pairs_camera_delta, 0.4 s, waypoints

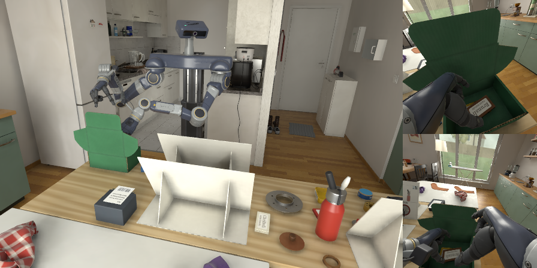R -514 -160 1362, 36 93 1, -48 19 -85, 69, tips 15 -10 123, 15 104 124, 6 44 74, -10 40 66, -22 40 59. L -447 30 1379, -48 77 42, 23 -34 91, 56, tips 15 1 125, 15 -94 125, 6 -45 69, -10 -41 61, -22 -40 55. Base. Camera 687, 3 -93 -36

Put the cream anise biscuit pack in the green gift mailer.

R: position x=+61 y=-18 z=-27 rotation rx=-7.0 ry=+13.4 rz=+3.0 grip=-1 thumb thumb_x=+0 thumb_y=+0 thumb_z=+0 index index_x=+0 index_y=+0 index_z=+0 middle middle_x=+0 middle_y=+0 middle_z=-1 ring ring_x=+0 ring_y=+0 ring_z=-1 little little_x=+0 little_y=+0 little_z=+0 | L: position x=+122 y=-46 z=-35 rotation rx=+0.9 ry=-0.6 rz=+2.8 grip=+1 thumb thumb_x=+0 thumb_y=+1 thumb_z=+0 index index_x=+0 index_y=+0 index_z=+0 middle middle_x=+0 middle_y=+0 middle_z=+4 ring ring_x=+0 ring_y=+2 ring_z=+5 little little_x=+0 little_y=+0 little_z=+4 | base forward=+0 left=+0 turn_left=+0.0
